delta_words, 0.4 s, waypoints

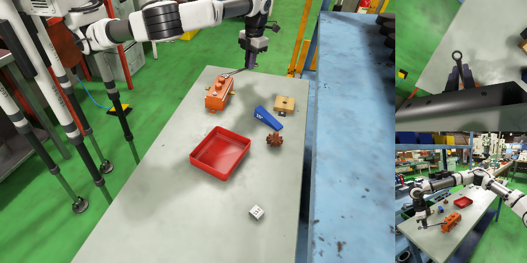R 184 469 858, -2 100 1, 50 2 -87, 12. Base. Camera 536, -3 69 72, 100 4 0

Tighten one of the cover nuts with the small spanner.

R right 17 near 45 tipnear 1 cw 20 tipright 1 close 12 B500500500
